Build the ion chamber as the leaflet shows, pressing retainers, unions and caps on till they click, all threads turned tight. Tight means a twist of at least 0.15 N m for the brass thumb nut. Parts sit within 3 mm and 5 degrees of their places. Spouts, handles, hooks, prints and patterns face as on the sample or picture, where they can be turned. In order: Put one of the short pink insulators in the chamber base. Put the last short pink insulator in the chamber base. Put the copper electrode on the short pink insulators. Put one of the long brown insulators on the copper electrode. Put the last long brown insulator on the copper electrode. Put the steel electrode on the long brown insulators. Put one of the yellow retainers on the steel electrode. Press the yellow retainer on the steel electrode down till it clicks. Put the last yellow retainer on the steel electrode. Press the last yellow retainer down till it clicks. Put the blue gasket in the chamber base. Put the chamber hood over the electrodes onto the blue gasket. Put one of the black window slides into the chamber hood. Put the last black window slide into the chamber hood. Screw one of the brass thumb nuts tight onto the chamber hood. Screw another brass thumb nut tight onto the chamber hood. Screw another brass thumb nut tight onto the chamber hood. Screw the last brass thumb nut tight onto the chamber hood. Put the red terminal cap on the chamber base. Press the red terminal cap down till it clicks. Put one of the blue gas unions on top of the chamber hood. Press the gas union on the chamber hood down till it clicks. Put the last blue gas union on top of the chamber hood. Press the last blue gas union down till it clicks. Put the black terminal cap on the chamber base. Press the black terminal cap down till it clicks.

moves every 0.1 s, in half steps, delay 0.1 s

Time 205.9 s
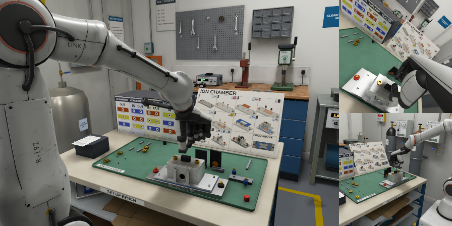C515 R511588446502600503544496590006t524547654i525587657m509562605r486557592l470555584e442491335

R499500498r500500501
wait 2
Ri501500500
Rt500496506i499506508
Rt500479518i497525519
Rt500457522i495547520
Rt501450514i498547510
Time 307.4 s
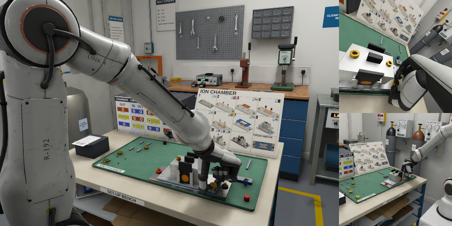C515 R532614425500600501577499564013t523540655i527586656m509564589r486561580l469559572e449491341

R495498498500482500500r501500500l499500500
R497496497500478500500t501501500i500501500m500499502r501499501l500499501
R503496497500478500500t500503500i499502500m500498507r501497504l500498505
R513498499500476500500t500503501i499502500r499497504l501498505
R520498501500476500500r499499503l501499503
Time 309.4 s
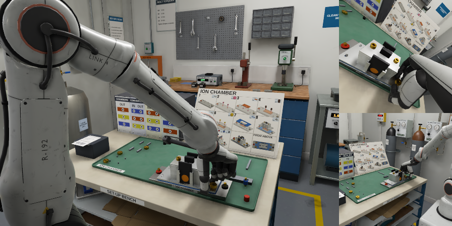C515 R529613424501600501551499586010t525545654i525590657m509562604r486558592l469556583e450491341

R532500504m500500501
R505500522
R473500529r500500501
R460498519
R468498496t503505499
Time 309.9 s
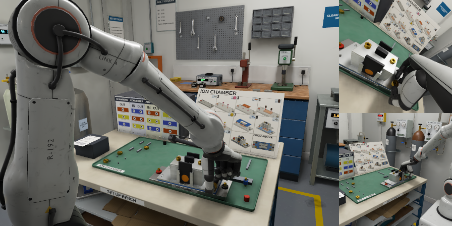C515 R531613427500600501551499586014t522540656i525590656m509562605r486557594l470556584e452492343

R493498477t502504499
R524500469t501501500m500500501
R530500483501494502500t500499500
R510500504500484500500
R493500516500476500500
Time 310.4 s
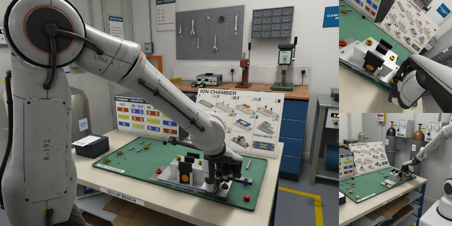C515 R533613423500600501548499588010t525544655i525590657m509562605r486557594l470556584e451492341

R494498511500474500500
R499500503500474500500
R500502500500474500500
R499504498501480502500
Rt500501500
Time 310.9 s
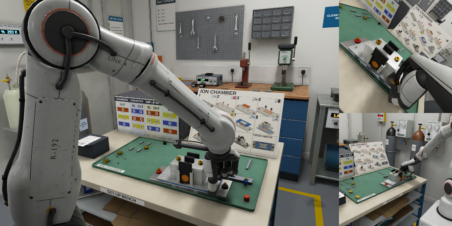C515 R532613425501600500525499597011t525543655i525589656m509561605r486557594l470556584e456492344

hold
R500500500500500500500
Ri500500501
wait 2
R500500500t499501500
R501498502i500497501
Rt499500500i501495500
R501498502i501495500
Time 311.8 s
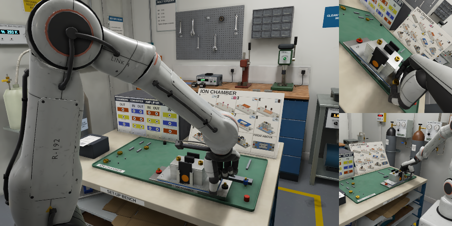C515 R532613425501600501523499597010t524543655i525588657m509562605r486557594l470556584e457493345

Rt500501499i500494499
Rt500504498i500498498
Rt501511496i501493496m500500497r500501497l500500497
Rt501517493i502488493m500499495r500500496l501500496
Rt502518493i503486493r500500496
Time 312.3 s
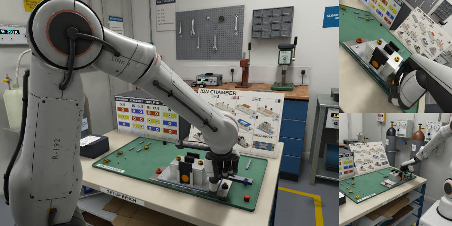C515 R532613426501600501523499597008t525544655i526583656m509562604r486557592l470556583e457493345

Rm500500495r500500496l501501496
R503496501500512500500m500500495r500500496
R502496499500524500500t501517493r500500496l501501497
R502496499500528500500m500500496r499501496l500501497
R502496499500528500500m500500496r499501496l500501497
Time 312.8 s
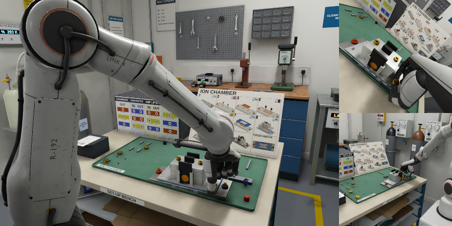C515 R532614425500600501534499594005t525545654i527583656m509561596r486557586l470557577e455492344

R504498498500528500500
R504498498499528498500m500501496r500501497l500501497
R502496499499528498500
R504498498499528498500
R504498498500526500500m500502498r499502498l500501499
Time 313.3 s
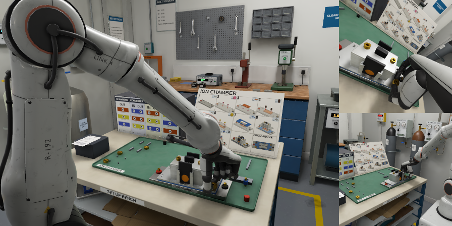C515 R532614425500600501558499582006t524545654i527583656m509562590r486558581l469559573e451492342

R503496497500524500500
R501498497500524500500
R502498499499524498500r500502499
R502496499499520498500
R504496498500512500500
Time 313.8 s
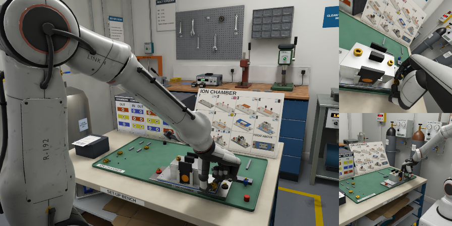C515 R532614425500600501575499566007t524545654i527583656m509564589r486561579l469560572e449491341

hold
hold
hold
R499500498
hold
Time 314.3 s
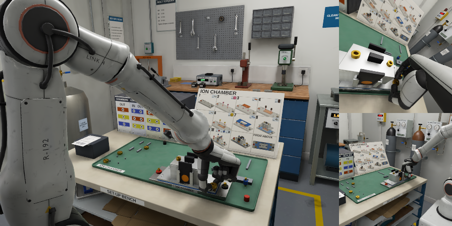C515 R532614425500600501577499564007t524545654i527583656m509564589r486561579l469560572e448491341

hold
R502498499
R499498498500500500500
hold
hold
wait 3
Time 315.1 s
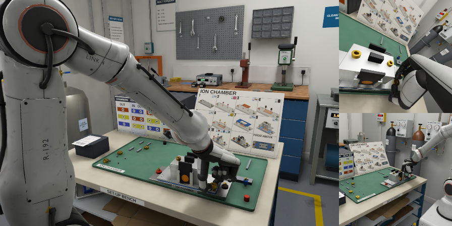C515 R532614425501600501577499564007t524545654i527583656m509564589r486561579l469560572e448491341

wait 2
Rt502513495i501489495
Rt501505498i500496498l499500500
Rt500499500i501500500r501500500
Rt500499500i501501500
Rt500498500i500501500r499500500l501500500
Ri500502499r499500500
Rt500498499i500501499
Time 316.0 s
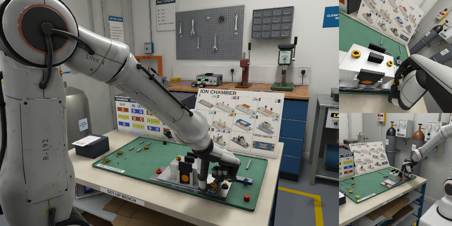C515 R532613425501600501577499564011t524543655i527586656m509564589r486561579l468560572e448491341

Ri500501499
hold
Rt500502500
hold
Ri499502501m500498507r500499502l501499502
Rm500498509r501495505l502496504
Rl502496504
R502498499500492500500t500501501m500500504r500498504l501498503
R502496499498484501500l500500502
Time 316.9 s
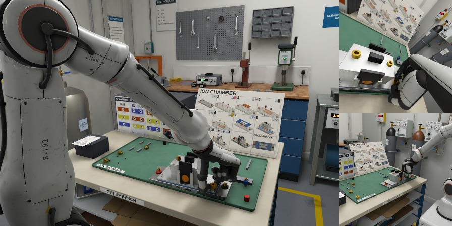C515 R532613425500600501577499564011t524543654i526588656m509562597r487557584l469556576e448491341

R504496498498480501500
R506496500500478500500r500501502l500501502
R515496500502478499500
R522498500500476500500t499502499
R513498505500476500500
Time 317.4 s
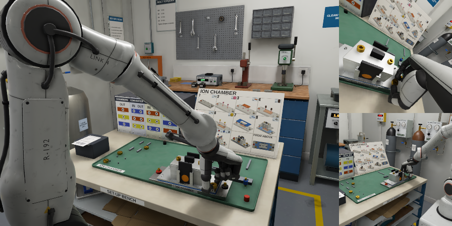C515 R533613425501600500564499577012t525542656i526588656m509562599r486558587l469556579e450492341

R486498519503480501500
R466496518503486501500
R466498501500492500500t503507497
R486498482500498500500t503507497
R518500471t502503499
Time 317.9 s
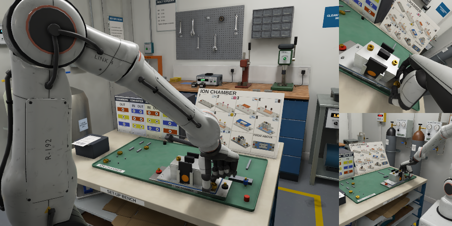C515 R530613427501600500551499586011t523543655i526589656m509562599r486558587l469557579e451492342

R537498478t500499501i499501500m500500503r500500503l501500502
R532500500t500498501
R510500520m500500503r500500503l500500502
R480500530m500500503r500500503l500500502
R462498522
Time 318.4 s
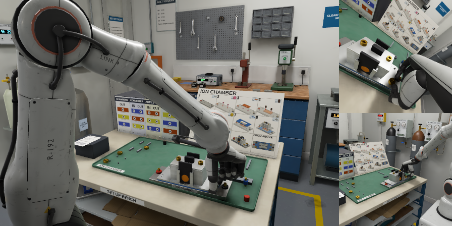C515 R535613425500600500551500586012t523543654i525590656m509562601r486558590l469557581e453492343

R464500502l501499501
R486500482t503506499l501499501
R518500471t501502500
R537498478m500500501l500500501
R532500500t499499500r499499501
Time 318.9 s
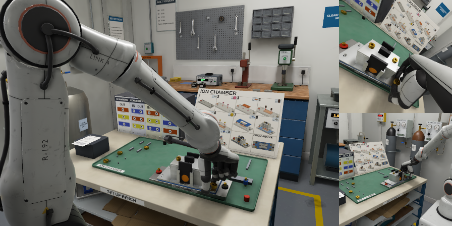C515 R531613424501600501551499586010t525545654i525591657m509562604r486558592l470556583e450491341

R512500519i500499500
R482500529m499500501
R462498522
R462500503t504505499
R482500484t506506499
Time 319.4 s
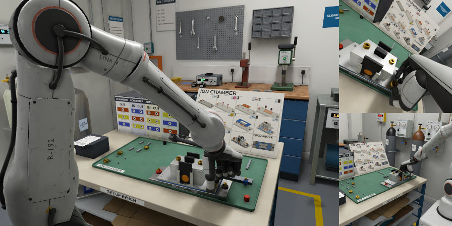C515 R532613427500600500551499586015t520539655i525590657m509561605r485557593l469556584e452492343

R518498471t502503500
R531498476500496500500t500500501l501500501
R513500501500486500500t499499500
R494500518500478500500
R493500514500474500500
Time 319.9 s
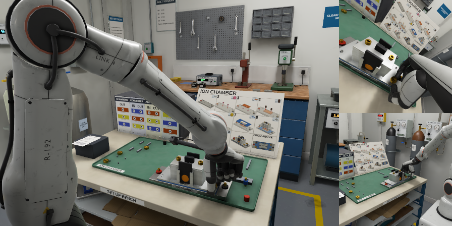C515 R533613423501600501547499588010t525544655i525590657m508561605r485557594l470556585e452492342

R497500503500474500500
R500500500500474500500
R500500500501478502500t500501500
R500500500
R499500498500496500500t500502500
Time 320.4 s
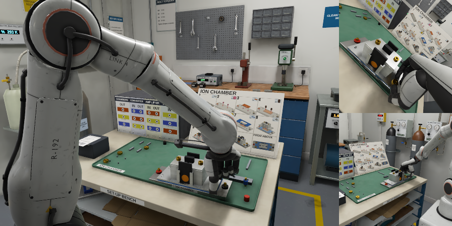C515 R532613425501600500525499597011t525543655i525590657m508561605r485557594l470556585e457493345

R499500498500500500500
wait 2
R498500501
Rt499500500i500497500
R499500503i501495500
Ri500495500
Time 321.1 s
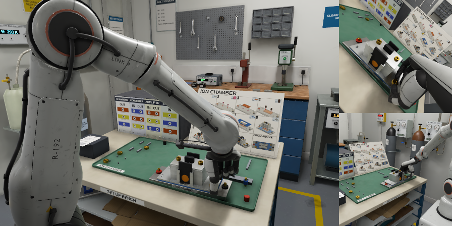C515 R532613425501600501524499597010t524543655i525589657m508561605r485557594l470556585e457493345

Ri500494500
Ri500494500
Ri501494500
Rt501504499i501497498
Rt502511496i502492495m500501497r500501497l500500497
Rt502516493i502487491m501500495r500500496l501500496
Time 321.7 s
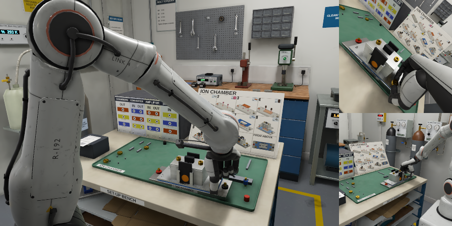C515 R532613426501600501524499597008t524542655i526583658m508561605r485557594l470556585e457493345

Rt502517493i503485492r500500496
Rt502517493i503485492m500500495r500500496l501501496
R499498498500510500500m500500496r500501496
R499498498500522500500m500500496r500501496l501501497
R499498498500528500500m500500496r500501496l500501497
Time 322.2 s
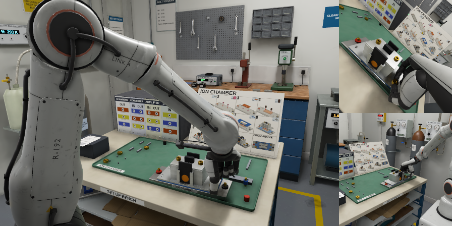C515 R532613425500600501526499596006t524545654i527582656m509562597r486557587l470557579e457493345

R499498498500530500500
R499498498500530500500m500500496r500501496l500501497
R499498498499528498500m500501496r500501496l500501497
R499498498499526498500
R499498498500528500500m500502498r500502498l500501498
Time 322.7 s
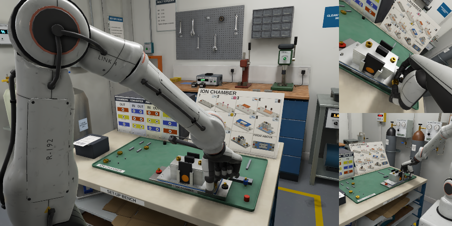C515 R532613425500600501551499586006t522545654i527582656m509562591r486558582l469558574e452492342

R499500498500526500500
R499498498499526498500
R499498498499524498500t505516494r499502499
R499500498500522500500
R500498500500520500500
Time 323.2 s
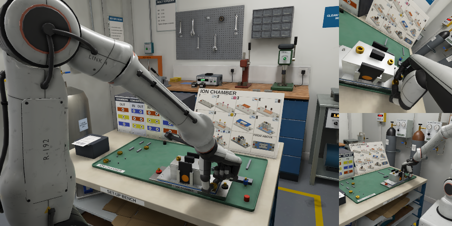C515 R532613425501600501570499571006t522545654i527582656m509564589r486560580l469559572e449491341

R502498499500514500500
hold
hold
hold
R499498498t503509497i501492497
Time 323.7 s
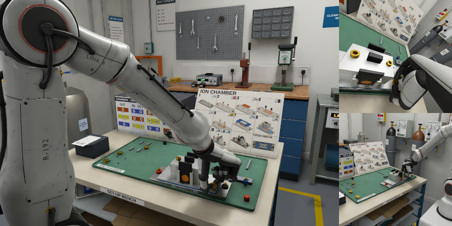C515 R532613425501600501577499564007t522545654i527582656m509564589r486561579l469560572e448491341

R499498498498500501500t499500500i500499500
R498500496498492501500t500499500i500501500
R497500497499484503500t500498499i500501499
R497500497501480502500t501498500i500501499
R498498496500478500500t500497500i500501499
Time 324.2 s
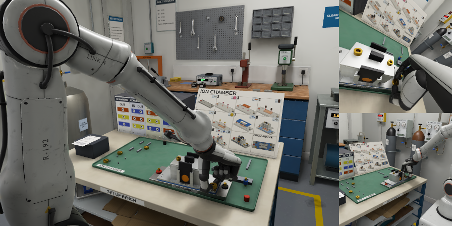C515 R532613425500600500571500570010t522543654i527585657m509564589r486561579l469560572e449491341

R498498496500478500500t500499500i500501499
R497498499501476502500t500501500
R499498498501472502500
R500498500502468499500
R498500501502464499500
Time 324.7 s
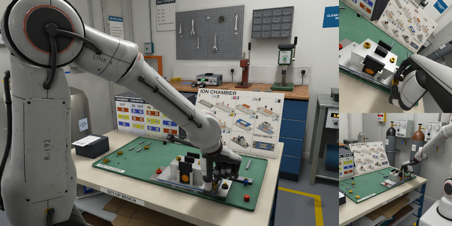C515 R532613424500600500553500585012t522543654i526588657m509564589r486561579l469560572e451492342

R498500501500456500500i500498499r501500500l499500500
R500500500500456500500
R501500497501472502500
R501500497501490502500r499500500l501500500
hold
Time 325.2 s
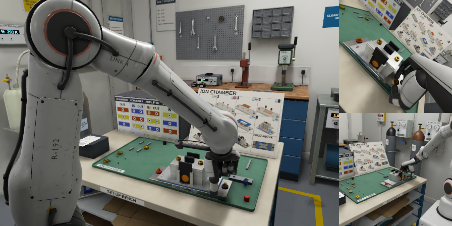C515 R532613425500600500524500597011t522543654i526587656m509564589r487561579l468559572e457493344

hold
Ri501499500
hold
R498500496
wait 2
R501500502i500498500
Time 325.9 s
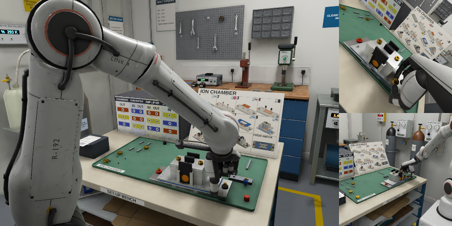C515 R532613425500600500524500597011t522543654i527587656m509564589r486561579l468560572e457493344

R502500504502498499500t502504500i498500500m500498516r500496515l502496513
R500498504t502506500
Rt502501500i498500500r500498511
Rt502506498i501494498m500500501r500500501l501500501
Rt502512495i502488495m500500496r500500496l501500496
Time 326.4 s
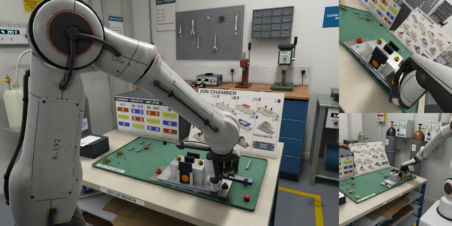C515 R532613425501600501523499597009t523544655i525587656m509562605r486557594l470555585e457493345

Rt503517493i503485493m500500495
R500498500500502500500m500500495r500500496l501501496
R500498500500512500500t503517493i502487494m500500496r500500496l501501496
R500498500500524500500m500500496r500501496
R500498500499528498500m500500496r500501496l500501497
